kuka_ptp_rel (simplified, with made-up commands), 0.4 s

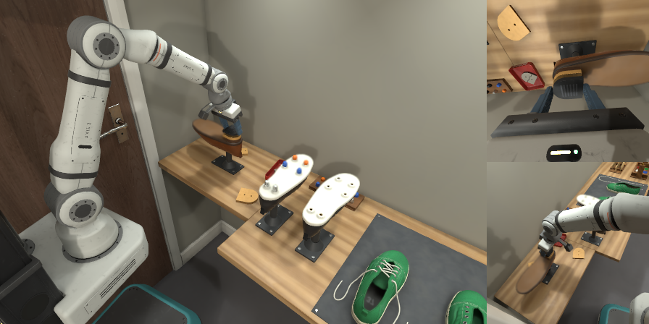R joints 16 20 105 2 35 -6, 609 -156 197, 32 -7 -94, 21 98 0, 59. Torso joints 437. Camera -224 -668 778, 70 39 -60, 48 -88 -1

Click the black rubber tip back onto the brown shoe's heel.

PTP_REL {A1 0.06, A2 1.29, A3 0.95, A4 0.17, A5 -2.15, A6 -0.25}
GRIP(48.1)
